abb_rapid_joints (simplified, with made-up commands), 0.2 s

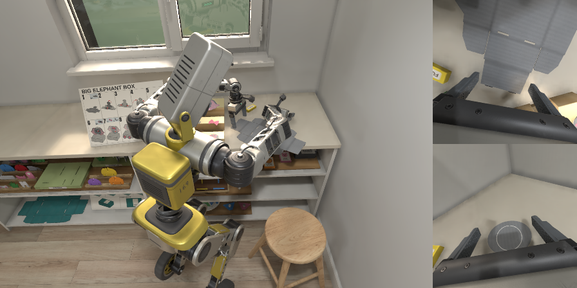R joints 83 4 -117 42 -144 34 88, 751 -84 39, 87 -1 -50, -2 -100 0, 110. L joints 90 18 -103 62 -79 72 -45, 566 85 35, 3 -14 -99, -100 -4 -3, 106. Torso joints 285. Base. Camera -441 -516 923, 59 45 -67, 57 -82 -5
T_ROB_R: MoveAbsJ [83.0,3.8,-116.8,42.0,-144.1,34.0,87.6], v10, fine, tool0;
T_ROB_R: g_MoveTo 110.0;
T_ROB_L: MoveAbsJ [90.1,17.5,-102.6,61.5,-79.2,72.1,-45.4], v10, fine, tool0;
T_ROB_L: g_MoveTo 106.0;
Set_torso [284.7];
Set_base [0.0,0.0,0.0];

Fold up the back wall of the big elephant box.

T_ROB_L: MoveAbsJ [86.8,23.2,-98.3,69.4,-78.1,61.0,-39.4], v200, fine, tool0;
T_ROB_L: g_MoveTo 90.1;
